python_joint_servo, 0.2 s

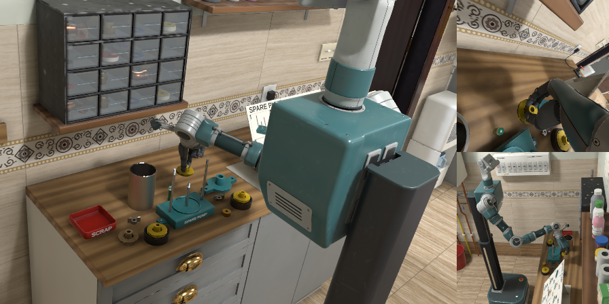R joints 37 16 -36 76 -4 -91 76, 637 -175 953, 1 -1 -100, 64 -76 1, 10, tips 15 31 124, 24 55 125, 6 58 126, -10 42 56, -22 42 51. Torso joints 869. Base. Camera -349 691 1721, 60 -65 -47, -66 -73 15
arm.servo_j([0.642, 0.280, -0.631, 1.329, -0.076, -1.583, 1.326])
arm.gripper.move(0.010)
arm.move_thumb(0.015, 0.031, 0.124)
arm.move_index(0.024, 0.055, 0.125)
arm.move_middle(0.006, 0.058, 0.126)
arm.move_ring(-0.010, 0.042, 0.056)
arm.move_little(-0.022, 0.042, 0.051)
torso.move(0.869)
base.move(0.000, 0.000, 0.000)

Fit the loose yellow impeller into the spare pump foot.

arm.servo_j([0.603, 0.351, -0.663, 1.486, -0.007, -1.575, 1.232])
arm.gripper.move(0.000)
arm.move_thumb(0.015, 0.041, 0.121)
arm.move_index(0.023, 0.051, 0.124)
arm.move_middle(0.006, 0.050, 0.122)
arm.move_ring(-0.011, 0.043, 0.056)
arm.move_little(-0.021, 0.041, 0.051)
